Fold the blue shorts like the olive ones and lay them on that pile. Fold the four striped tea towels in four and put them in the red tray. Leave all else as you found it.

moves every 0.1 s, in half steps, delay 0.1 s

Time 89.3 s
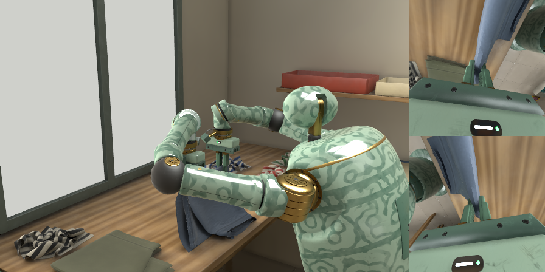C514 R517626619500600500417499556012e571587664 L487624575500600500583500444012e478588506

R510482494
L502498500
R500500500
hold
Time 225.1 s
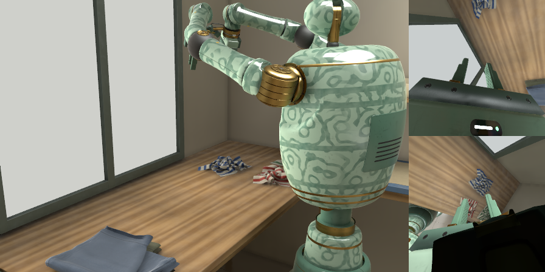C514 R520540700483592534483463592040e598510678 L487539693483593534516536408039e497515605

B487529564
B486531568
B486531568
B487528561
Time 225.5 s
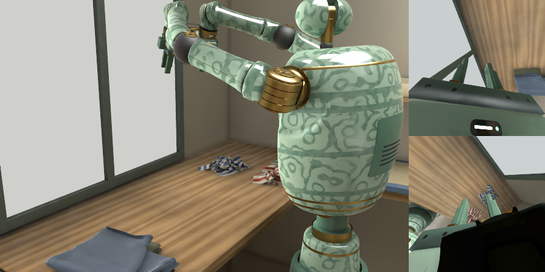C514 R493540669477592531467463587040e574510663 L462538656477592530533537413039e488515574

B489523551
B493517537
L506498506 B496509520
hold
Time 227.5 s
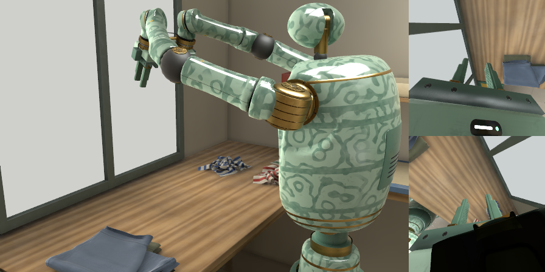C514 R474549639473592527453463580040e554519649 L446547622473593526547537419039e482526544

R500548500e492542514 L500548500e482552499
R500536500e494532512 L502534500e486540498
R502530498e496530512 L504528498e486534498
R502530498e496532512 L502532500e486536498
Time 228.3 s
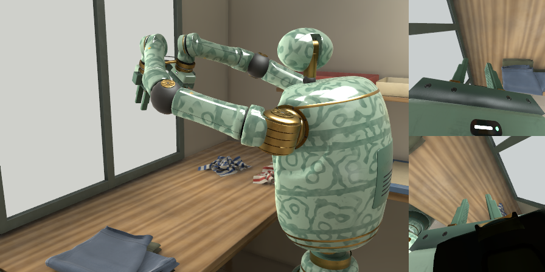C514 R474568639473593526453463580040e551536655 L445566622473593526547536419039e474547543

R502540498e495536516 L504540498e482544497
R502538500e496532514 L502538500e484538497
R504532498e496526514 L502532498e484534497
R504526498500500502500e498522512 L504526498e486530496
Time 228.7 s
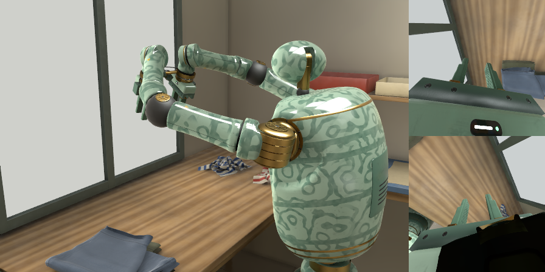C514 R474576639473593527453463580040e550543659 L445575622473593526547536419039e471556543

R504514498e500512508 L506514498500500502500e490518498
Re504502504 L504502498
R504496498
hold
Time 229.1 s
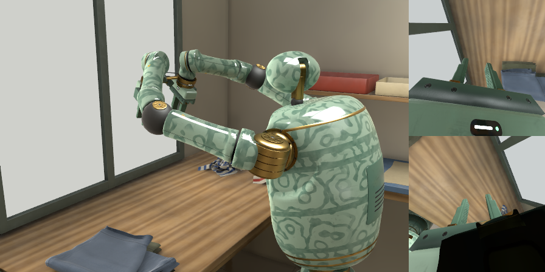C514 R474580639472592527453463580040e550546660 L446578622472592526546537419039e468560542

hold
hold
R525522521498496496496 L507514478500490496500
R552542542496494494493 L514524451500478492500
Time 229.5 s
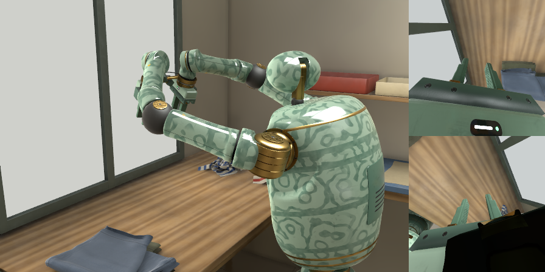C514 R474580639472592527453463580040e550546660 L446578621472592526547537419039e469560542

R566554556494492492500 L516530441498474490500
R566554556496492492497 L516532443498474490500
R564556554496490490500 L516532441498474490500
R564554552496490490497 L516532439498474490500
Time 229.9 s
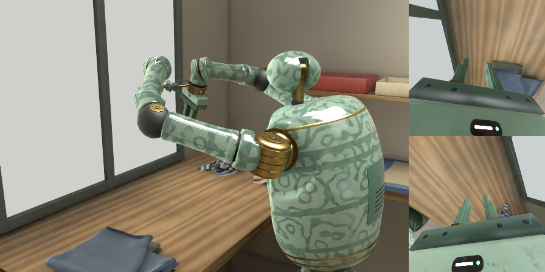C514 R486590649475594522448467579030e559551675 L449584611474594521561533428039e466561532

R566554552494492490500 L516530441498474488500
R564554554494492492496 L516530443498474488500
R564554554496492492500 L514530443498474490500
R564554554496492490497 L514532441496474490503
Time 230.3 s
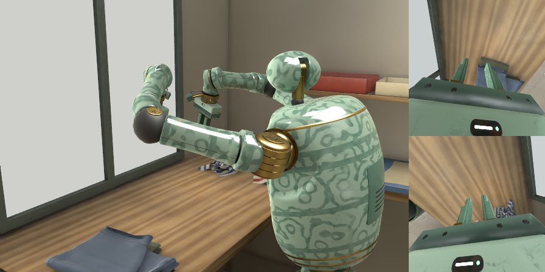C514 R499601660479596517441474576023e572560688 L452591599477596516576528441039e465561521

R562550552496492490500 L516530441496474490500
R562552552496492492497 L516530441498474490500
R564552552496492492500 L516530443498474490500
R564552552496492492497 L516530443498474490500
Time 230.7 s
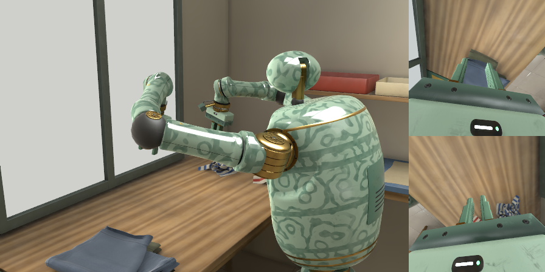C514 R513613671484598513435480573017e586569696 L454597587481598510587522456042e466562511

R564552554496492492500 L516530443498474490500
R562552552494490490497 L516530443498474490500
R562552552496490490500 L516530443498474490500
R562554554496492492500 L516530443498474490500
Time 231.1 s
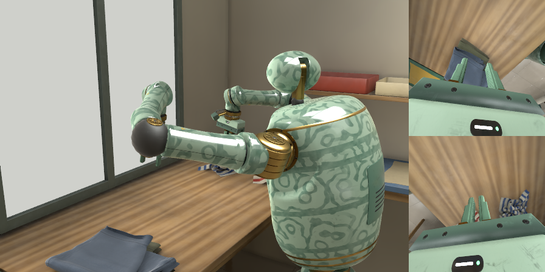C514 R526624682489599508429486569011e601577700 L457604575486599506595515474042e467564500

R564552552496492492500 L516528443498474490500
R564552552496492492496 L516528443498474490500
R562552552496492492500 L516530443498474490500
R562552554496492492495 L516530445498474490500
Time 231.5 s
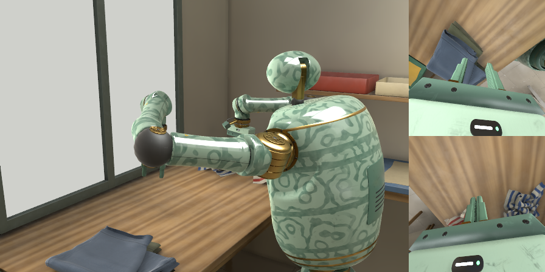C514 R539635693494600504424493565003e614583700 L461611563492600503599508493042e471567490

R562550554496492492500 L516530445498476490500
R560548550496492492500 L516528447498476490500
R537530531 L511516468498484494500
R514510512 L506506488
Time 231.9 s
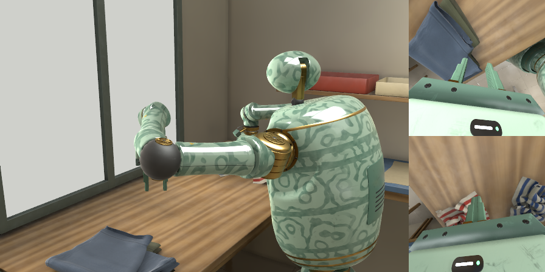C514 R552646704500600500420500560000e624586698 L464617552499600501599501511042e475571480

hold
hold
hold
hold
R510530500500496500500
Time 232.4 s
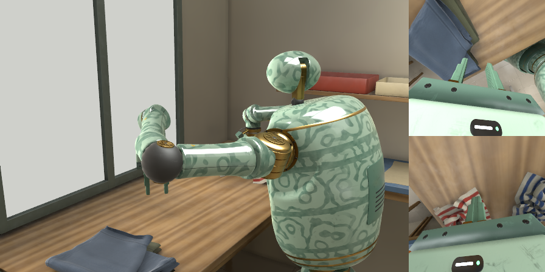C514 R554648706500600500420500560000e626587698 L464618550500600500599500514042e476572479

R518562499500494500500
R524578501500494500500
R522572501500494502500
R516554499
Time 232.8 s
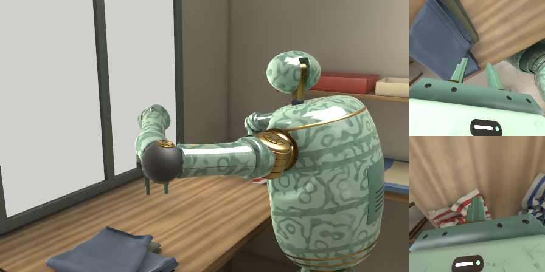C514 R557658706501600500418501557000e627589697 L464618550500600500599500514042e476572479

R506532500
R500520500
R500520498
R500520498
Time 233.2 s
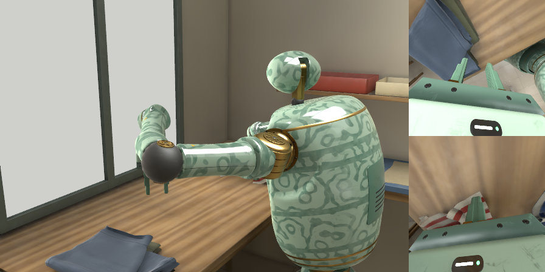C514 R559667706500600500417500556000e628592697 L464618550500600500599500514042e476572479

R500518500
R502512500
hold
hold
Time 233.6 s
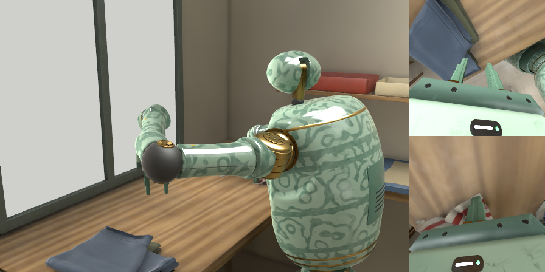C514 R559670706500600500417500556000e627593697 L464618550500600500599500514042e476572479

R498506498
R480506487500498498500
R457506473500496500500
R443506466500494500500
R441506466
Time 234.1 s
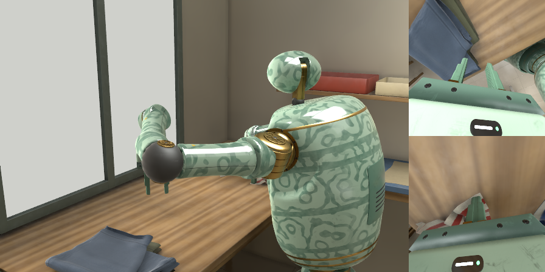C514 R555670704500600500416500555000e624594698 L464618550500600500599500514042e476572479

R443506466498496500500
R445506464498494500500
R450506456500492500500
R458506447500492502500
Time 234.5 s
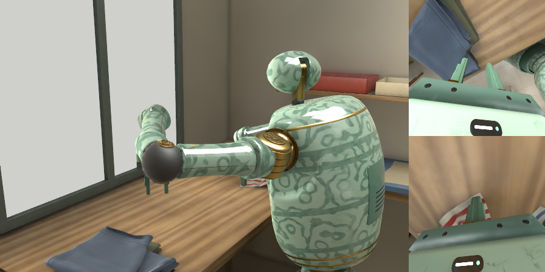C514 R543670697501600500414501552000e613597698 L464618550500600500599500514042e476572479

R462506443500490502500
R464506443498490500500e456506498
R464506441498490500500
R464506443498490500500
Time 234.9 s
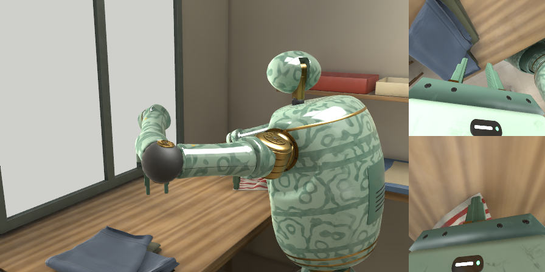C514 R535670687500600500411500546000e604599698 L464618550500600500599500514042e476572479

R464506443498490500500
R464506443500490500500
R462506441500490500500
R462506441498490500500
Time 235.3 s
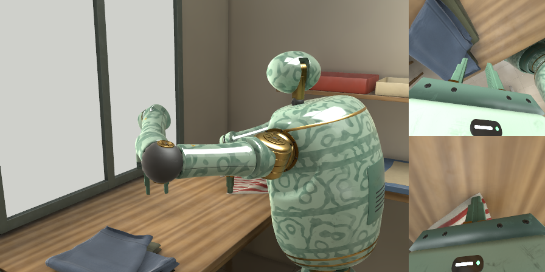C514 R527670676500600501408500539000e594600697 L464618550500600500599500514042e476572479

R464506443498490500500
R466506445498490500500
R464506443500490500500
R466506445500490500500
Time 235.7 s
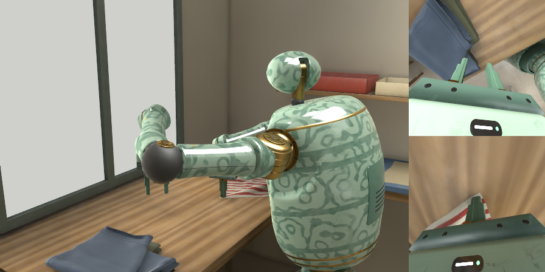C514 R519670664500600500405500533000e584602693 L464618550500600500599500514042e476572479

R479506465
hold
R500506496
hold
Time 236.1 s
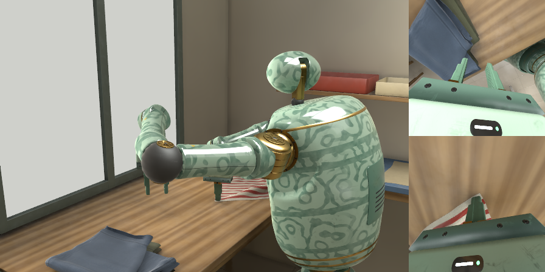C514 R514670657501600501404500528000e577603691 L464618550500600500599500514042e476572479

R498506494
R481506481498496500500
R465506463498492500500
R456506455500490500500
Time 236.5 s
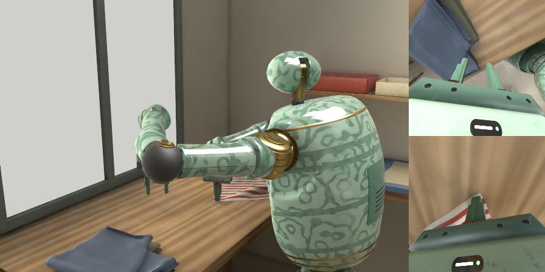C514 R513670656500600500404500527000e575603690 L464618550500600500599500514042e476572479

R454506454500490500500
R454506454500490500500
R454506454500490502500
R454506454500490502500
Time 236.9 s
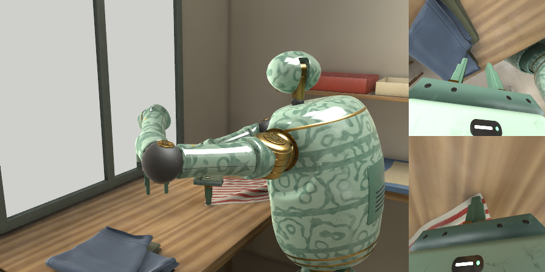C514 R504670647501600500402501521000e564604683 L464618550500600500599500514042e476572479

R454506454498490500500
R454506454498490500500
R454506456500490502500
R454506454500490502500
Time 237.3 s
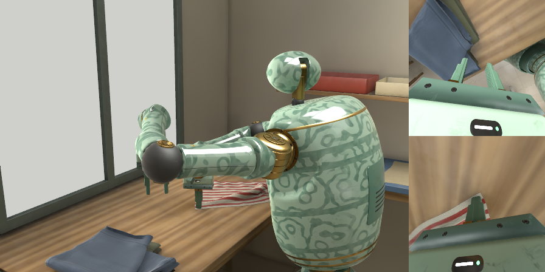C514 R494670638501600500401501514000e555604675 L464618550500600500599500514042e476572479

R454506454500490500500
R454506454500490500500
R454506454500490502500
R458506451498492502500
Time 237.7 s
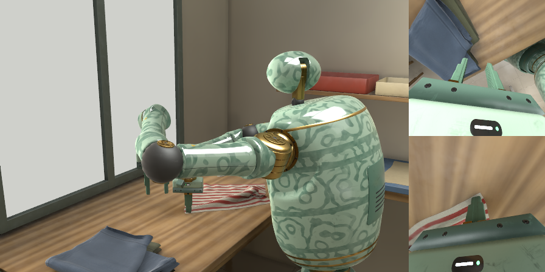C514 R484670629501600500400501506000e546605664 L464618550500600500599500514042e476572479

R460506447498492502500
R462506445500492502500
R462506445500494500500
R464506447500494500500
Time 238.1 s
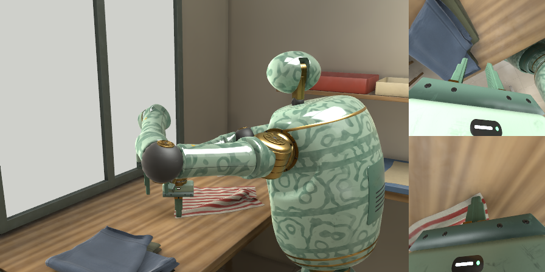C514 R476670619500600500400500500000e539605651 L464618550500600500599500514042e476572479

R464504447500492502500
R462504445498492502500
R464506449498494502500e481482409
R479504467
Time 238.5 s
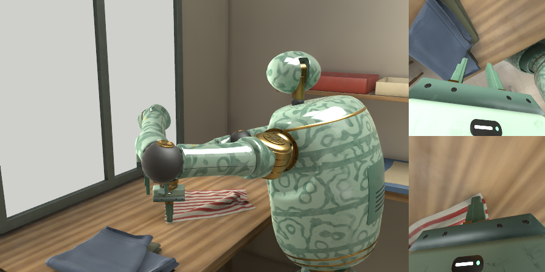C514 R468670608501600500400501495000e534604634 L464618550500600500599500514042e476572479

R492504486500498502500
hold
hold
hold
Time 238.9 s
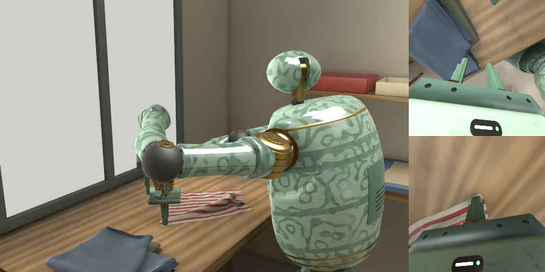C514 R465670604500600500400500494000e532601626 L464618550500600500599500514042e476572479

R502484502
R502464504
R502450504
R506446510500500500510
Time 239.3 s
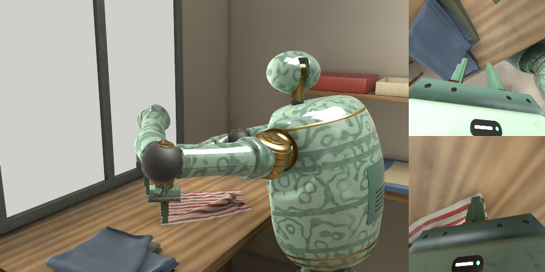C514 R465667604500600500400500494000e532600629 L464618550500600500599500514042e476572479

R515454537500500500507
R524460567500498500500
R531464585500498498506
R531462587500498498511e527478589
